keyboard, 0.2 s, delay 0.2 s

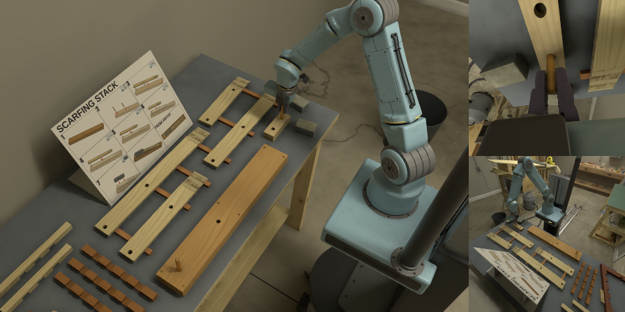R 172 1087 1105, 0 100 0, -83 0 56, 10. Base. Camera 1167, 0 77 64, 100 0 0

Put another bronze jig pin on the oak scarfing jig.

> a2 r27 s5 x10
